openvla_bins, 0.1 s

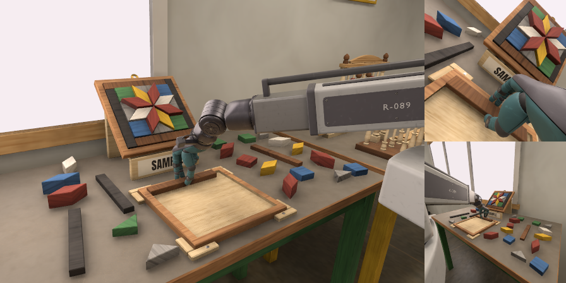R -82 102 904, -5 94 33, -59 -29 75, 26, tips 16 24 122, 24 65 123, 6 65 122, -8 29 64, -17 31 56. Base. Camera 1281, 5 -94 -34

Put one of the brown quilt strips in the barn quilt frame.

128 127 128 128 128 128 93 128 125 128 128 133 128 128 132 128 128 128 128 127 128 129 128 128 128
